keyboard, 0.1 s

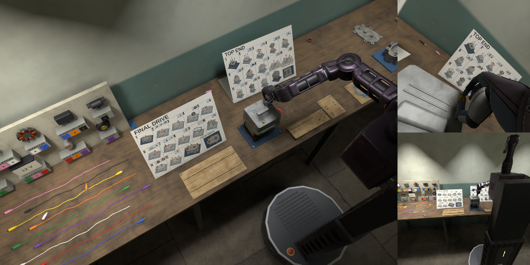R 267 1213 829, 0 100 0, -32 0 95, 7, tips 15 26 90, 15 54 91, 6 36 61, -8 34 53, -18 33 47. Base. Camera 1407, -5 88 48, 100 5 0

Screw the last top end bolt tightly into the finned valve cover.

> r2 q4 little 0 0 1
